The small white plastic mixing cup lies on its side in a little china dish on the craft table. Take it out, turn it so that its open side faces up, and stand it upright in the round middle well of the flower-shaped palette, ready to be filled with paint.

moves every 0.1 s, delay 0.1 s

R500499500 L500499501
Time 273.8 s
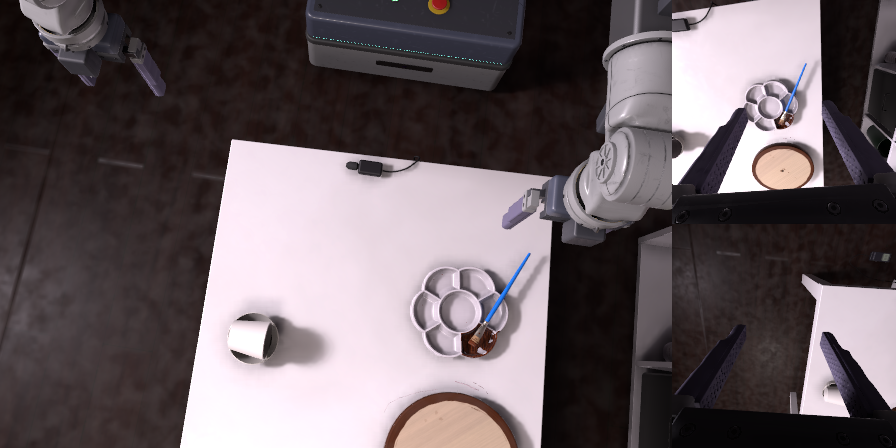C578 R430682334500600500599500485080e442619357 L563682287500600500599500484080e567619311

R503499495498500500500 L502499502498500500500
R507498486494500501500 L504499504495500500500
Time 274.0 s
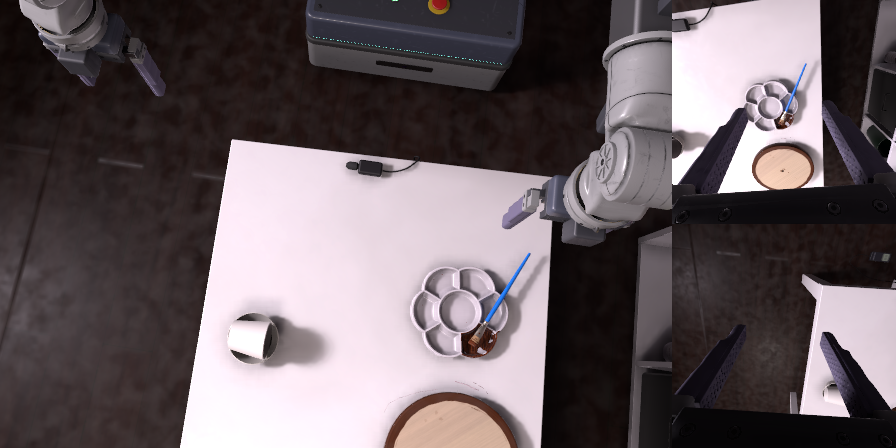C578 R430682334500600500599500484080e442619357 L562682287500600500599500484080e567619311

R514498473490500501500 L507498507491499500500
R519496461487501502500 L509497510488499501500
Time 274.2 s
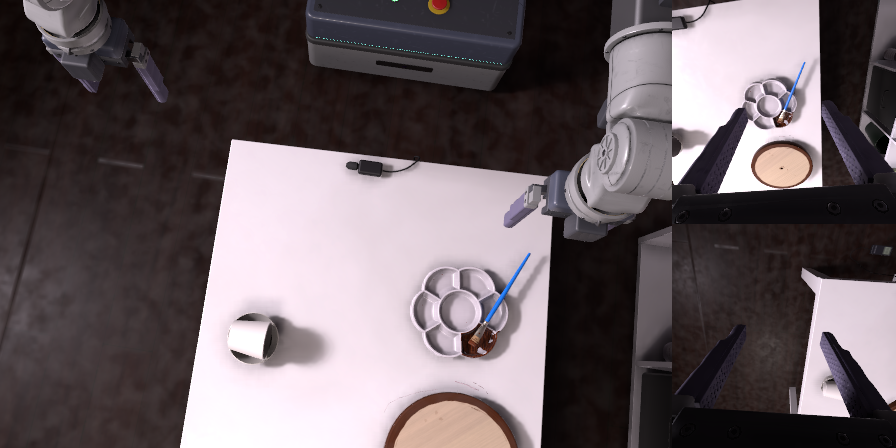C578 R432682331500600496599500484080e443619356 L563682287500600496599500484080e567619313

R522494452484501502500 L511495513486498501500
R525491447482501502500 L513493515483498501500
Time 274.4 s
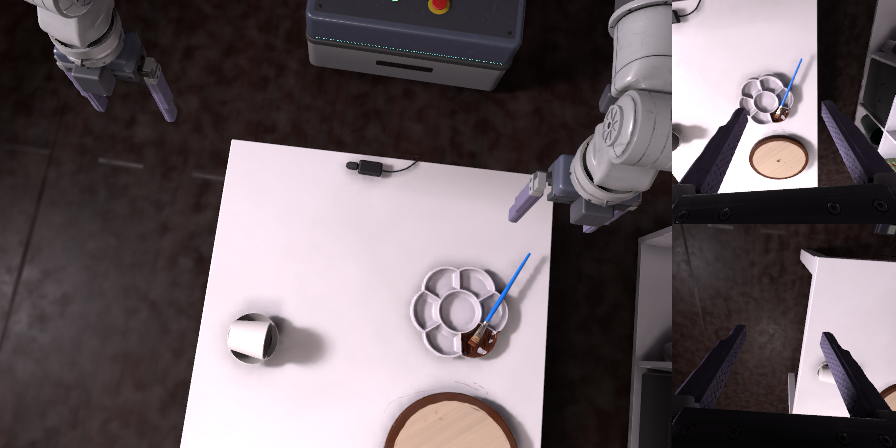C578 R436681323498599487599500484080e446619355 L565681289499599488599499485080e569619320

R526488445480500502500 L514489516481498501500
R527486444480500502500 L515486517480498502500
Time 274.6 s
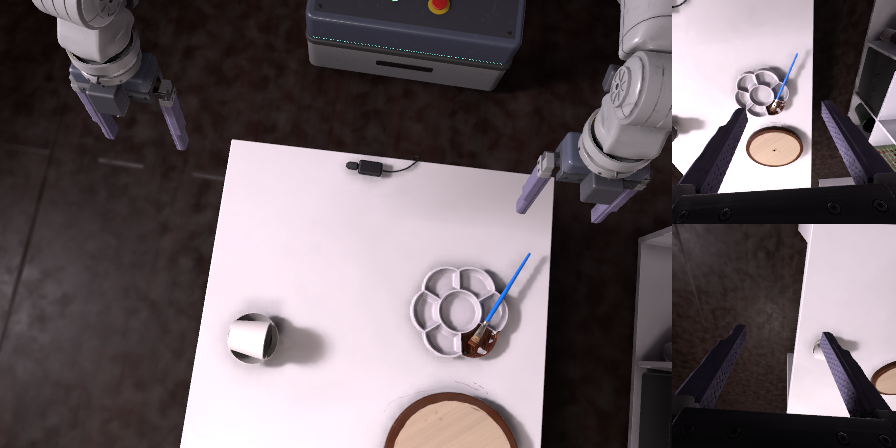C578 R440680313497597475599499483080e451619352 L568680292499597477599498487080e571619328

R525483445481501502500 L515484517480498502500
R526481445481501502500 L515481518479498502500
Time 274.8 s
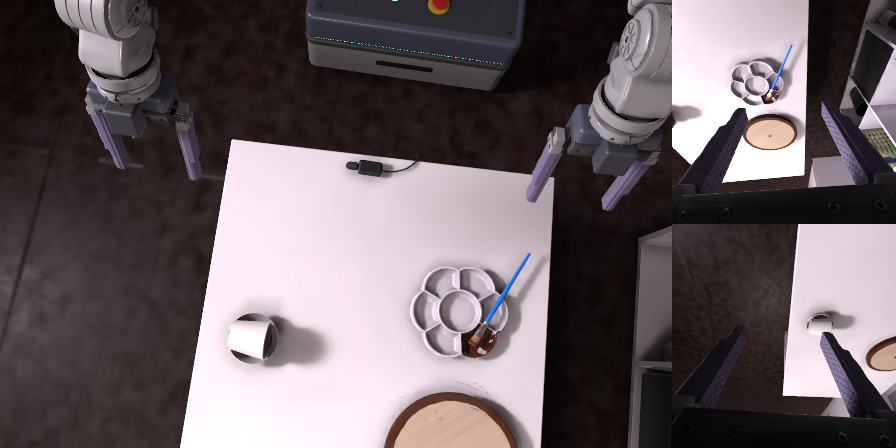C578 R445677302495593463599498484080e456619349 L570678295498593464599498489080e574619340

R525479446481501502500 L515477518479498502500
R525477447481500502500 L516474518478498502500
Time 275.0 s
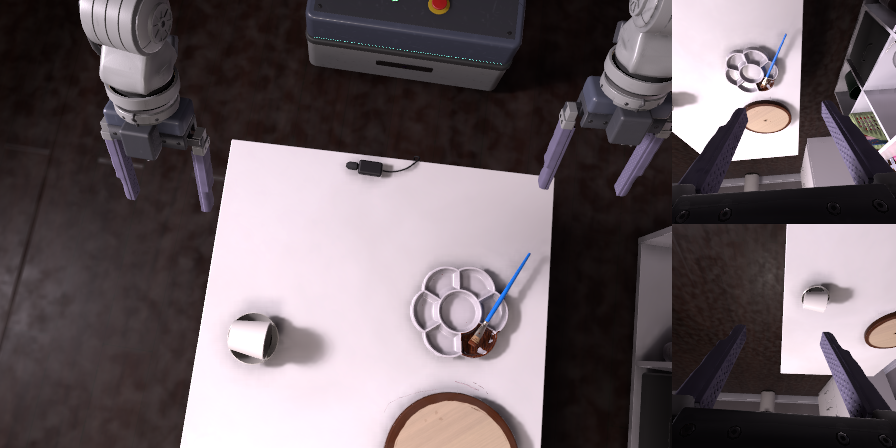C578 R450674291494588452599498483080e461619346 L573674299497588452599498490080e577619350

R525475447482500502500 L516471518478498502500
R524474448482500502500 L516469518479499502500
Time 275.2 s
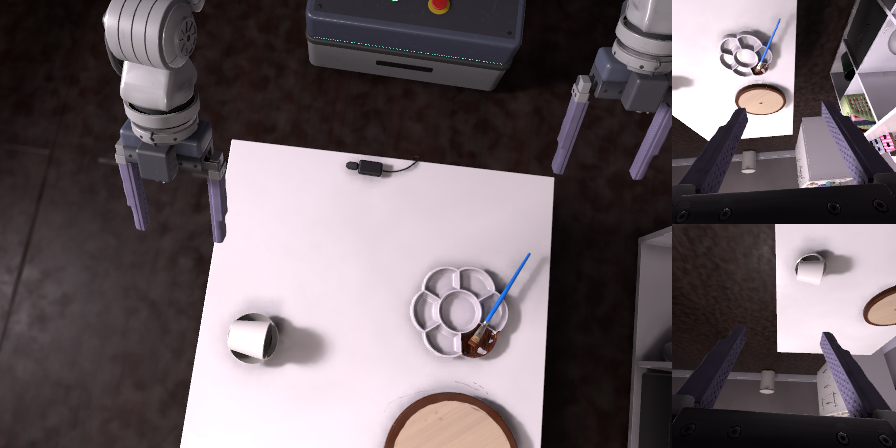C578 R455670281493581442599497483080e465619342 L576669302497580440600498492080e580619361

R522475453484501501500 L515470516481499502500
R520476458485500501500 L513471514483499502500
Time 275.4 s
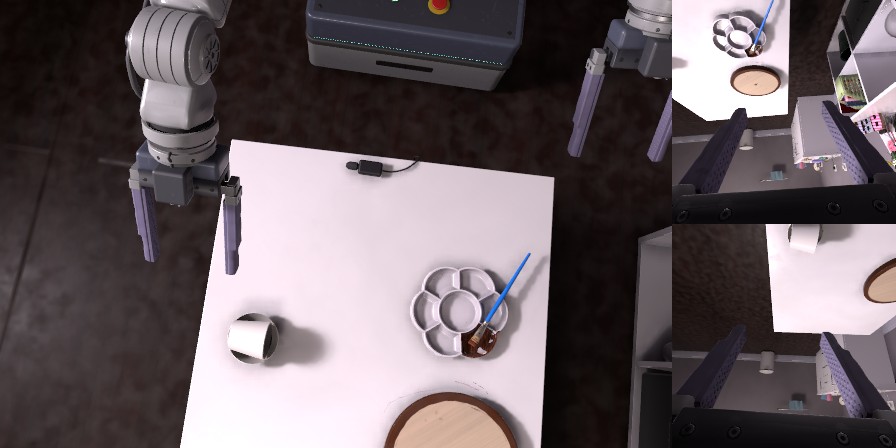C578 R458667274492576435599497483080e470619338 L578665304496573432600498493080e583619372

R515480468488500501500 L510476511486499502500
R512484476491500501500 L507480509489499502500
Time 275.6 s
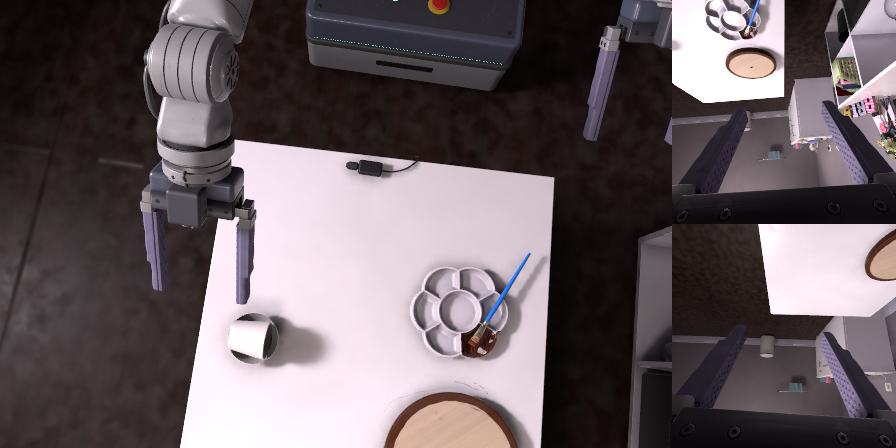C578 R463662263491567427599495483080e473619334 L582659308496563422600499494080e585619380

R507489485494500500500 L505487506
R503494493 L502493503497500500500
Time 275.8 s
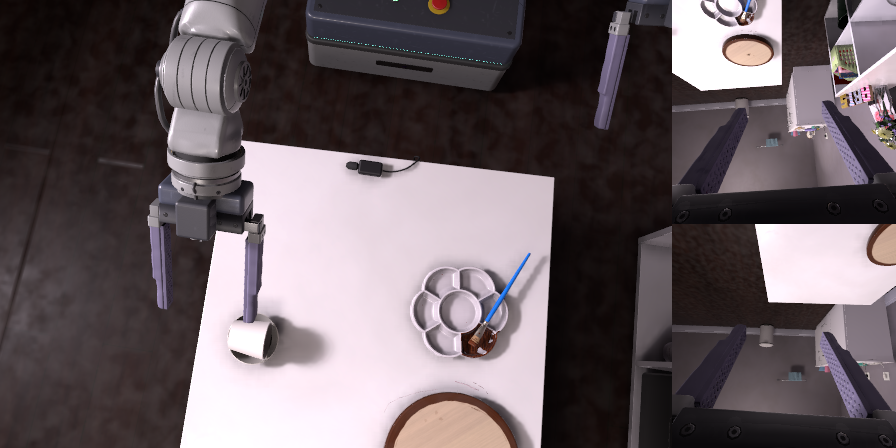C578 R465659259490563423599495483080e476619332 L583655309495558418600500494080e587619384

R500497499499500500500 L501497501499500500500
R500499501 L500499500
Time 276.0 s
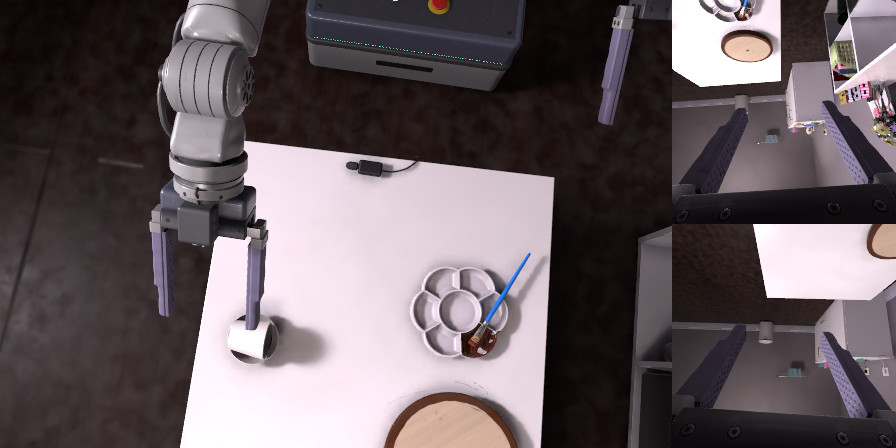C578 R465658258491562422599495484080e476619331 L583655310495557418600500494080e588619386

hold
hold
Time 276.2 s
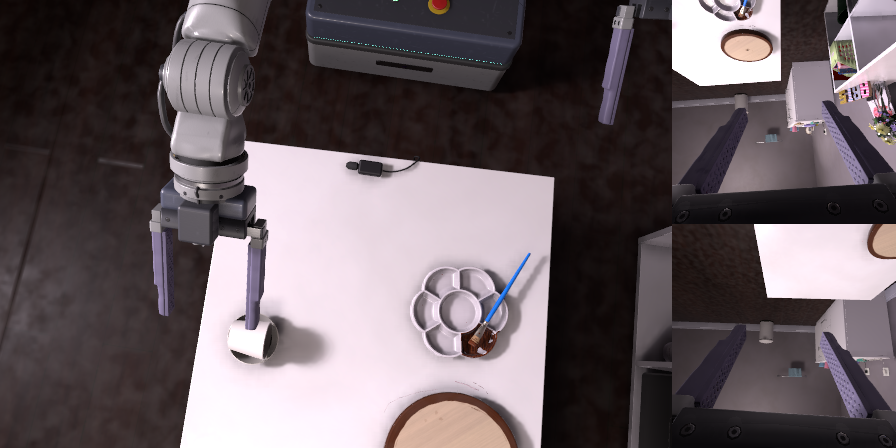C578 R465658258490562422599495484080e476619331 L583655310495557418600500494080e588619386

R500502500e500503500 L500502500e500503500
R500506500e500507500 L500506500e500507500
R500512500e500513500 L500512500e500513500
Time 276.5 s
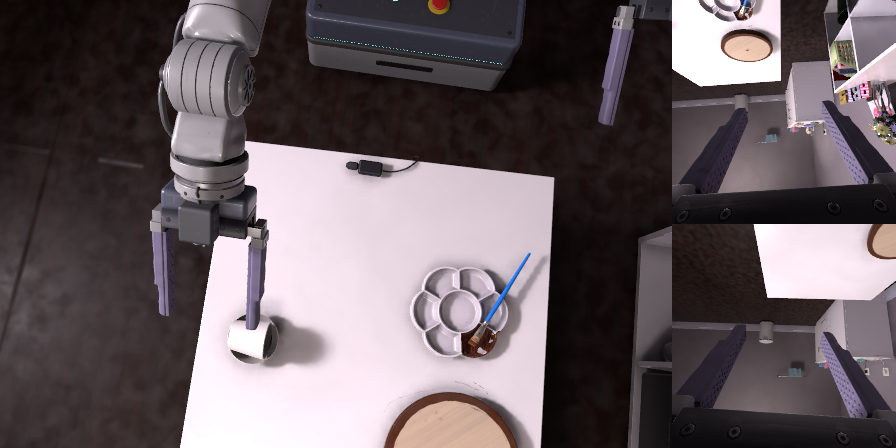C578 R465658258490562422599495484080e477619331 L583655310495557418600500495080e588619386

R500516501e500517500 L500516501e500517500
R500521501e500521500 L500521501e500521500
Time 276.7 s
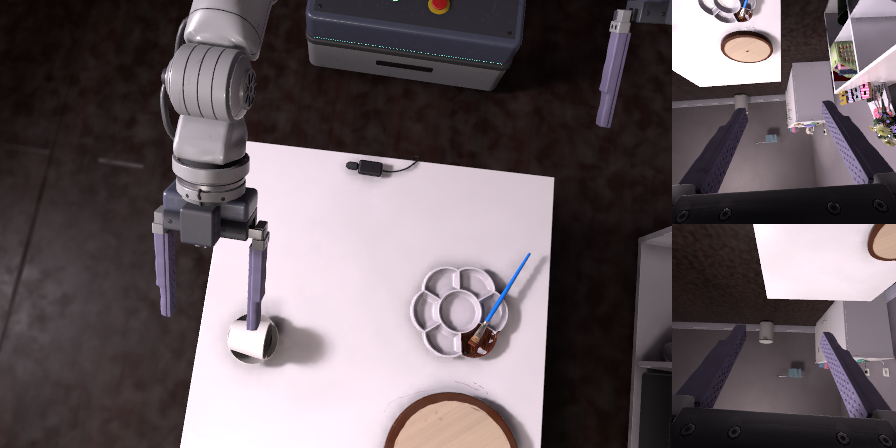C578 R465661258490562422599495484080e477621331 L583657309495556418600500494080e588621386

R500526501e500524499 L500526501e500524499
R500530500e499525497 L500530500e499525497
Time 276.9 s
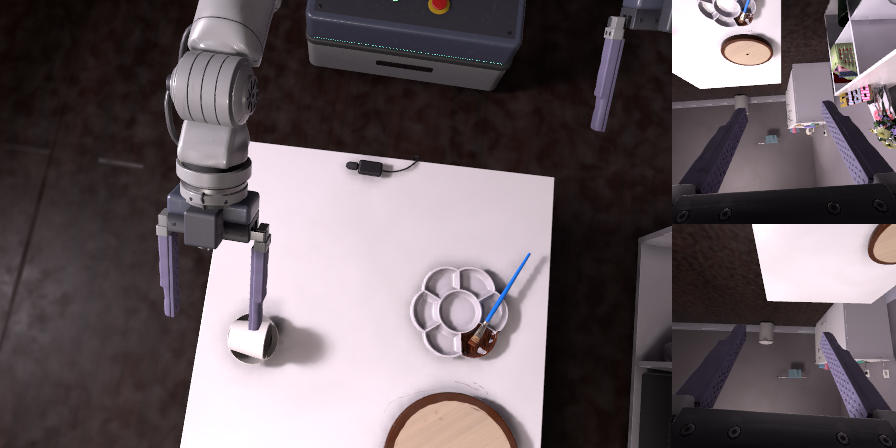C578 R465664258490562422599495484080e477625331 L583661310495556418600500494080e588625386

R500531500e499525496 L500531500e499525497
R500529500e500525498 L500529500e500525498
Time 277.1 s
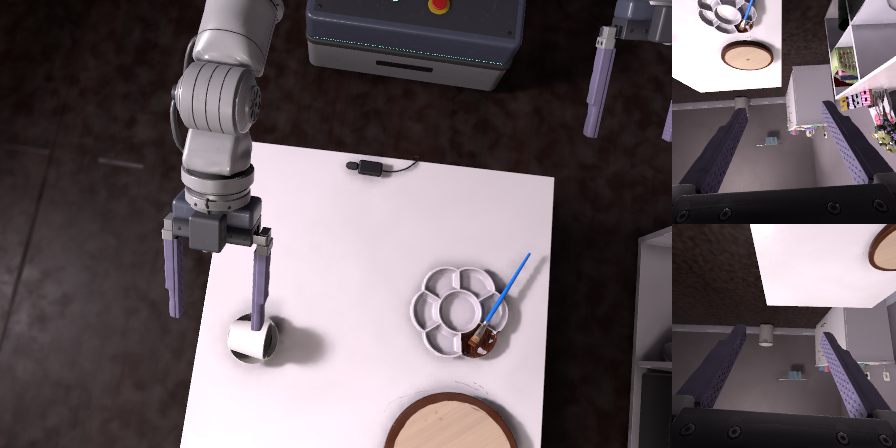C578 R465670258490563423599495484080e476630331 L583666310495557418600500495080e588630386

R500527501e500525499 L500528501e500525499
R500526501e500525500 L500527501e500525500
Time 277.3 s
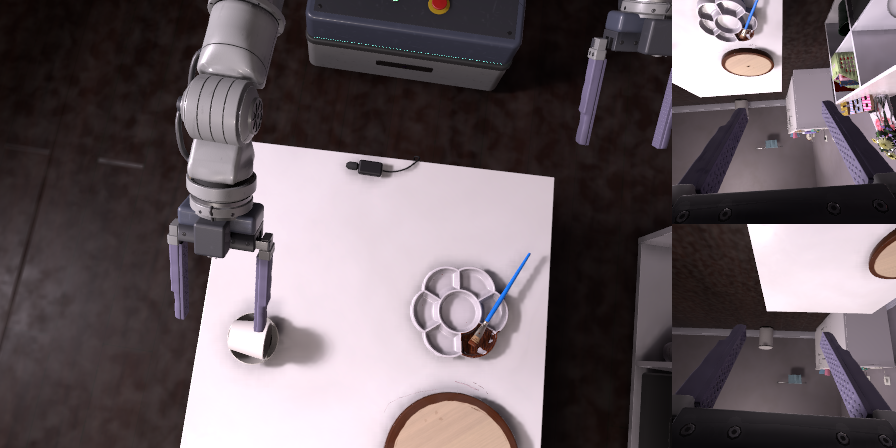C578 R465675258490564424598495483080e476635330 L583672309496558419600500495080e587635385

R500528501e500525499 L500528501e500525499
R500528500e500525498 L500528500e500525499
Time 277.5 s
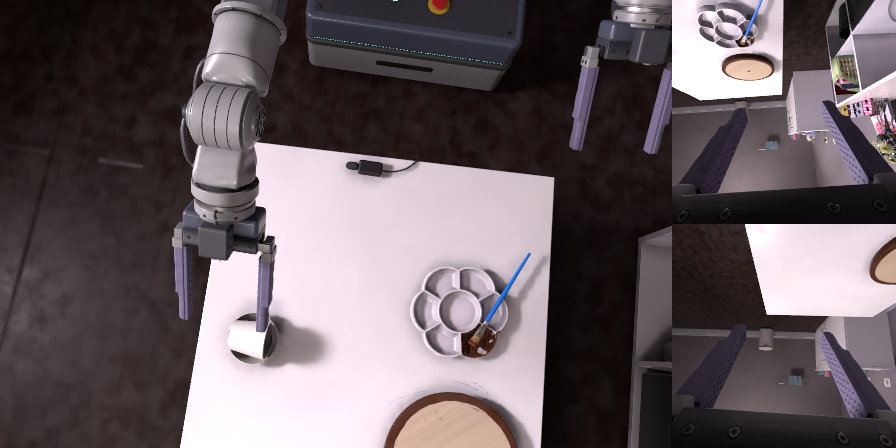C578 R465680258490564423598495483080e476640331 L583677310495558419600500494080e588640385

R500528500e500525499 L500528500e500525499
R500527500e500525499 L500527500e500525499
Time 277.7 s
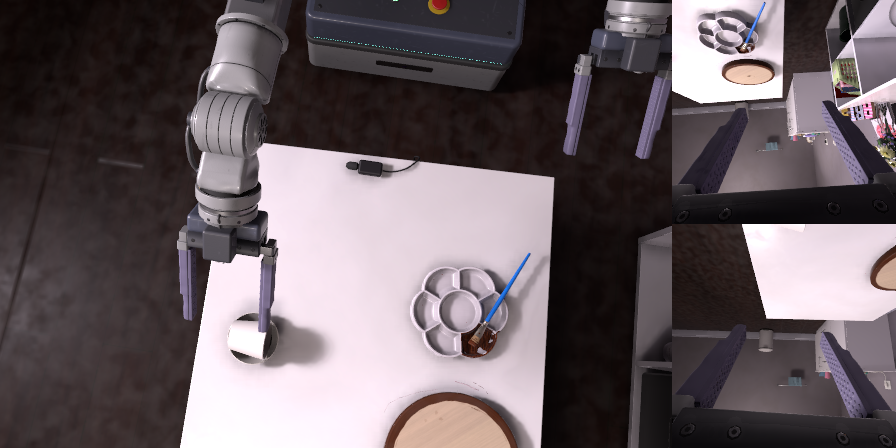C578 R465685258490564424598495483080e476645330 L583682310495558419600500494080e587645385

R500528500e500525499 L500527501e500525500
R500527500e500525499 L500527501e500525500
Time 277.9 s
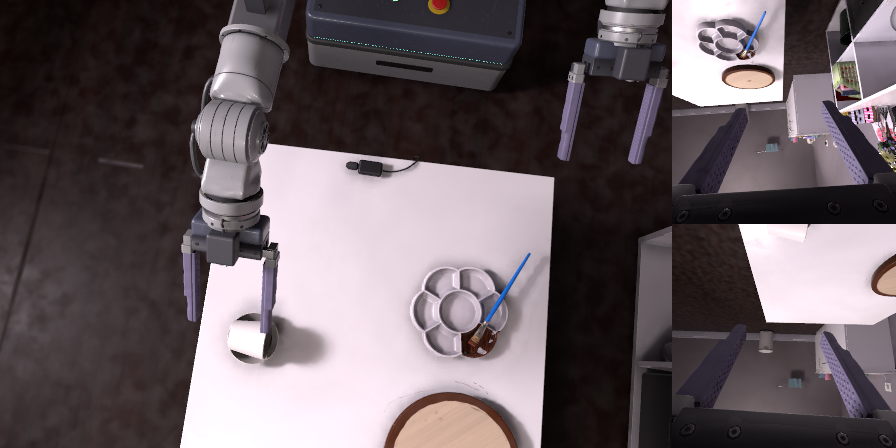C578 R465690258490564424598495483080e476650330 L583687310495558419600500494080e588650385

R500527501e500525500 L500527501e500525500
R500526501e500525500 L500526500e500525500
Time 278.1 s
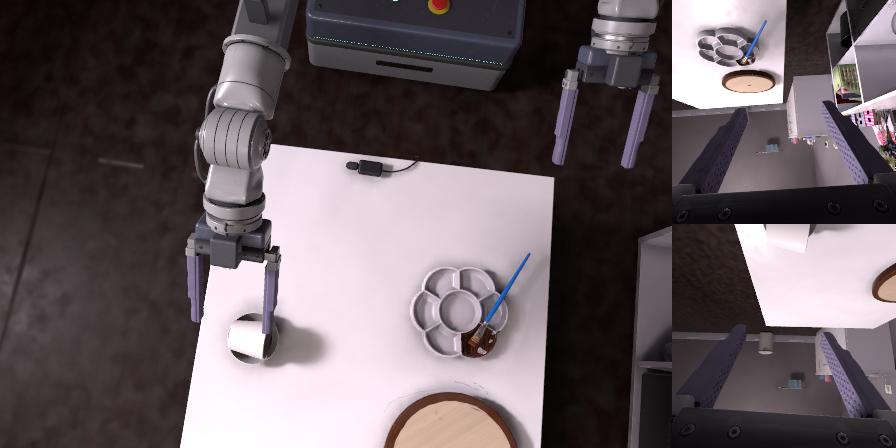C578 R465695258490564424598495483080e476655330 L583692310495558419600500494080e588655385

R500527501e500525500 L500527500e500525499
R500528500e500525499 L500528500e500525499
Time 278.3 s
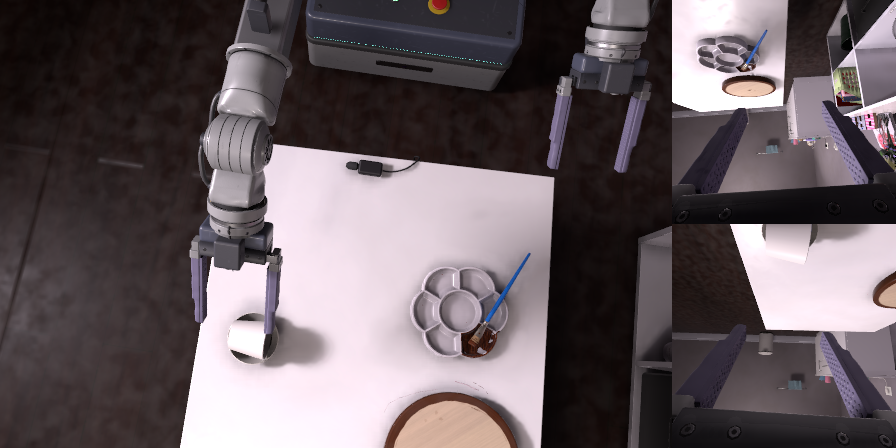C578 R465700258490564423598495483080e476660331 L583697310495558418600500494080e587660386

R500528500e500525499 L500528500e500525499
R500527500e500525499 L500527500e500525500
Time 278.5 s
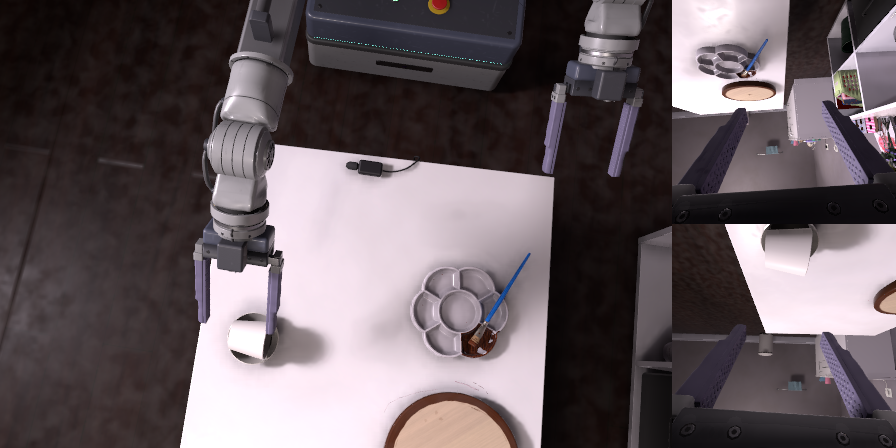C578 R465705258490564423598495483080e476665330 L583702310495558419600500494080e588665385

R500527500e500525499 L500527501e500525500
R500527500e500525500 L500527501e500525500
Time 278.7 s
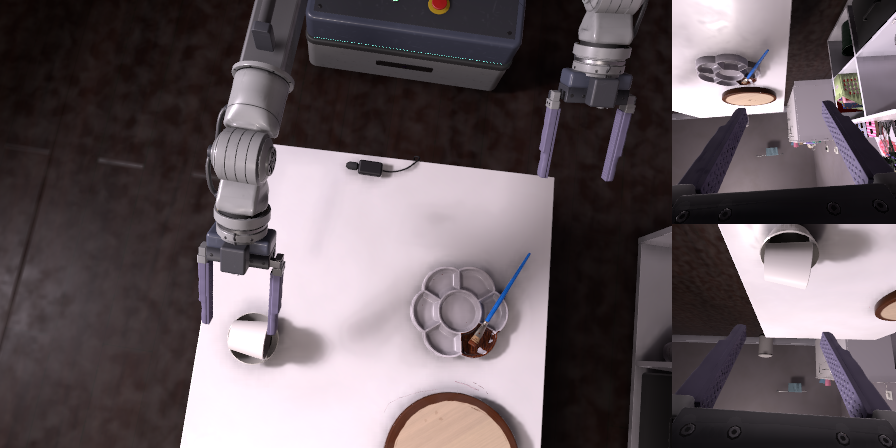C578 R465710258490564424598495483080e476670330 L583707310495558419600500494080e587670385

R500526500e500525500 L500526501e500525500
R500524501e500525502 L500524500e500525501
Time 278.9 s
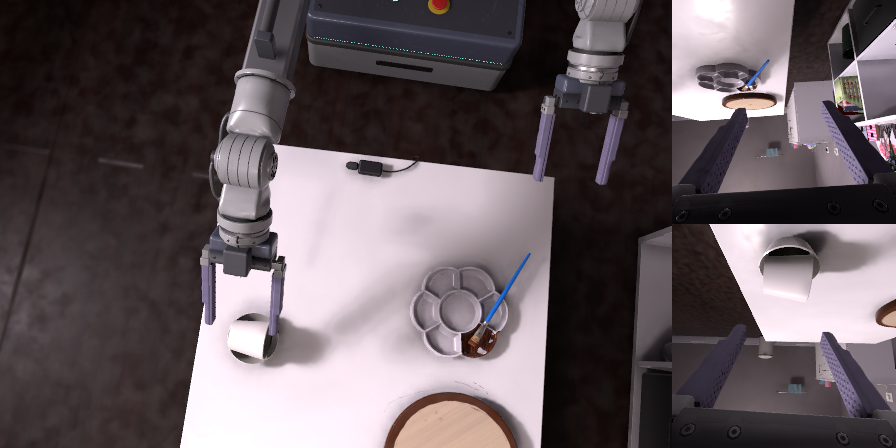C578 R465715258490564424598495483080e476675330 L583712310495558419600500494080e587675385

R500519501e500524503 L500519500e500524502
R500513501e500517502 L500513500e500517501
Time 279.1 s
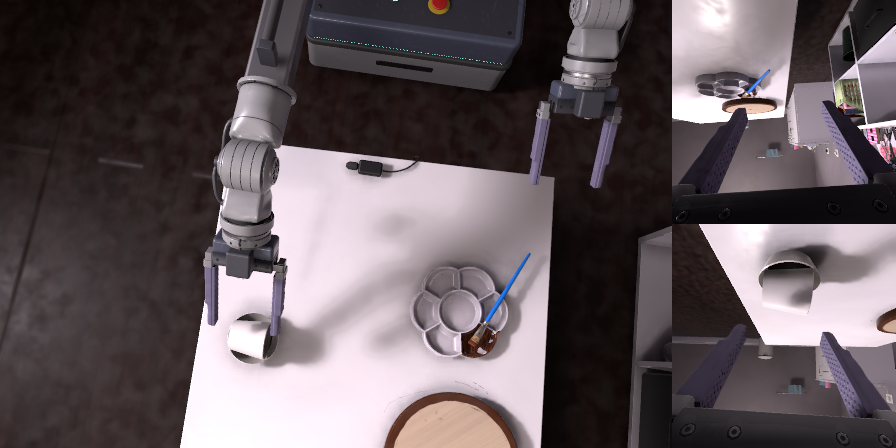C578 R465720258490563423599495484080e476680331 L583716310495557418600500494080e587680386

R500507500e500508500 L500507500e500508501
hold
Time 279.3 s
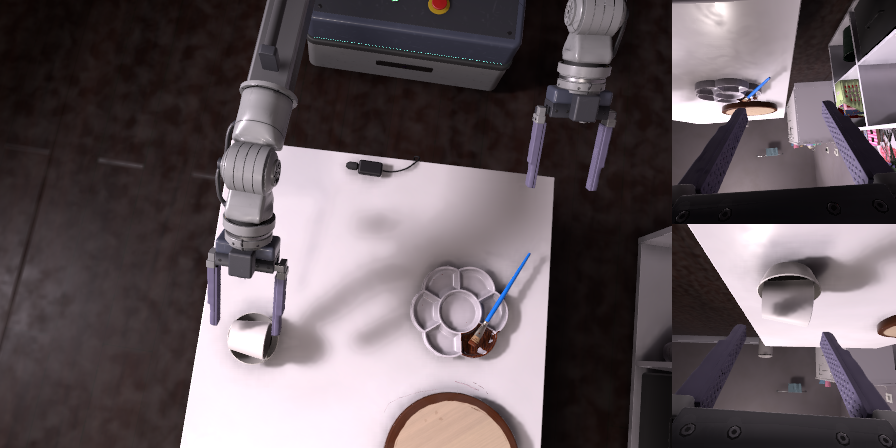C578 R465723258490562422599495484080e476684331 L583720310495556418600500494080e588684386

hold
L500498501
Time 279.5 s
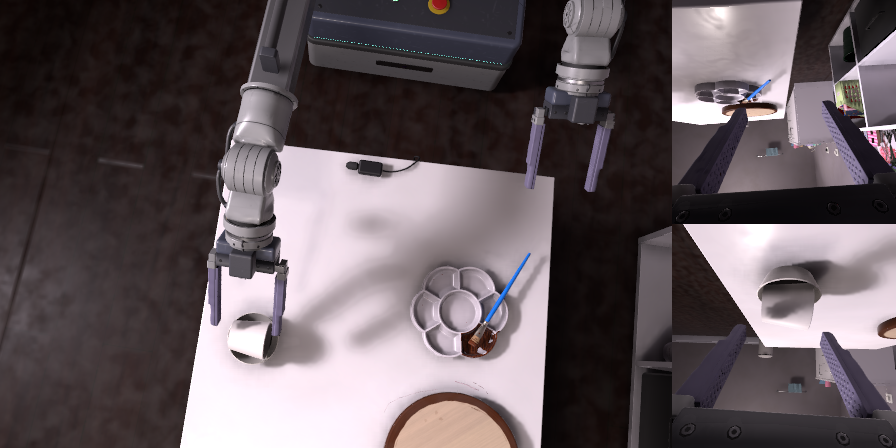C578 R465724258490562422599495484080e476685331 L583720310495556418600500494080e588685386

hold
hold
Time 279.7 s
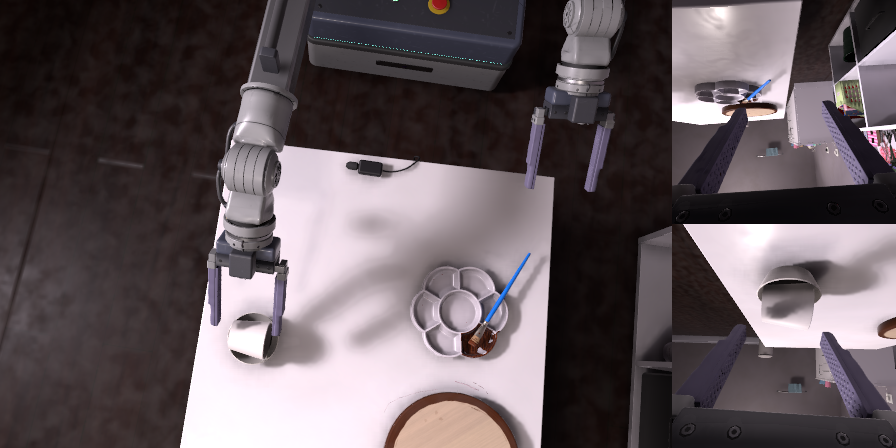C578 R465724258490562422599495484080e476685331 L583720310495556418600500494080e587685386

R500506495504500499485 L500499500
R499514489509500499500
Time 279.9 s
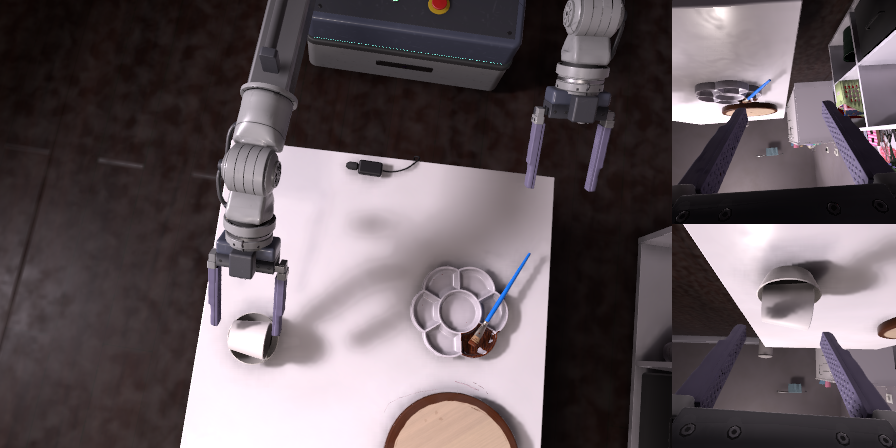C578 R465724258490562423599495484080e476685331 L583720310495556417600500494080e587685386

R498521482514500498500
R498522481515500498500
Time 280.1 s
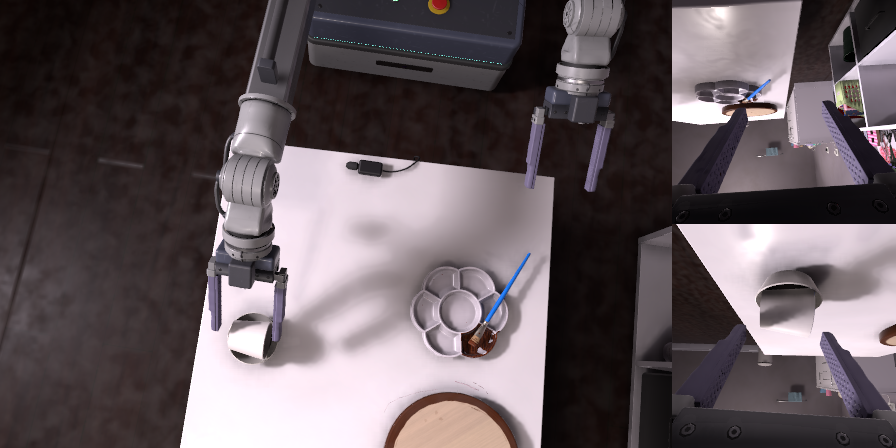C578 R465727255491568427598495483080e476685327 L583720310495556418600500494080e588685386

R499518483513500498500
R499513488510500499500
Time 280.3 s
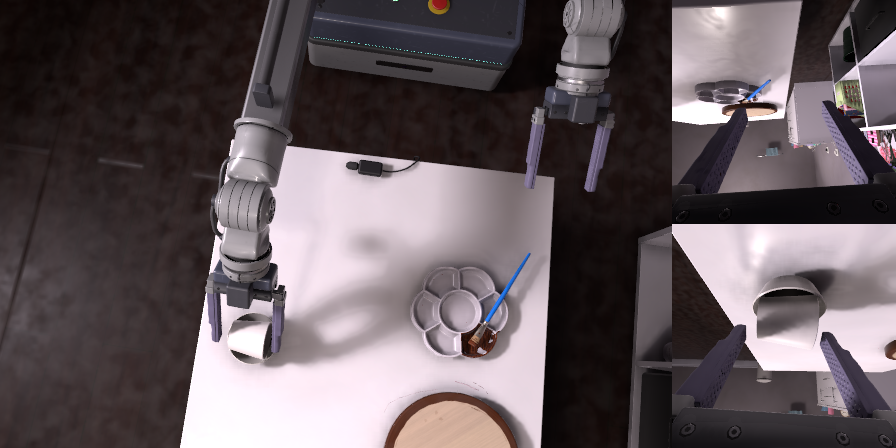C578 R465732251492575434598495483080e475685319 L583720310495556418600500494080e588685386

R500507493506500500500
hold
